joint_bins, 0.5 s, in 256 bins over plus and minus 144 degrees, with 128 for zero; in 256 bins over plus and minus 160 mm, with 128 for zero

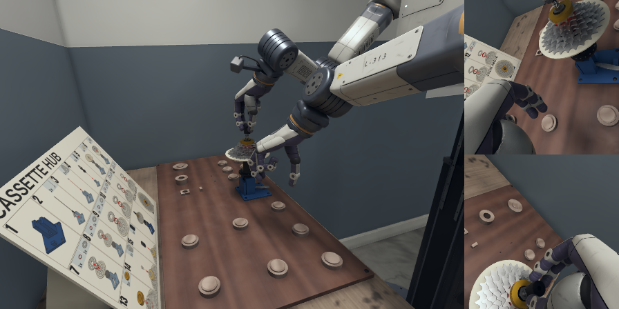R joints 39 -6 -55 80 -10 -115 95, 538 14 1046, 1 -1 -100, 64 -77 1, 14, tips 15 31 125, 24 60 126, 6 61 126, -10 42 59, -22 41 54. L joints 44 55 -84 112 22 -45 54, 462 178 963, 0 0 -100, -91 42 0, 61, tips 15 -8 124, 24 -85 125, 6 -85 125, -10 -40 66, -21 -39 60. Torso joints 922. Base. Camera 488 693 1210, 13 -93 -34, -99 -13 -5

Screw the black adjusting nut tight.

131 138 120 138 139 138 118 67 128 124 128 128 134 128 128 133 127 128 128 131 128 127 131 128 128 128 128 128 128 128 164 128 128 128 128 128 128 128 128 128 128 128 128 128 128 128 128 128 128 128
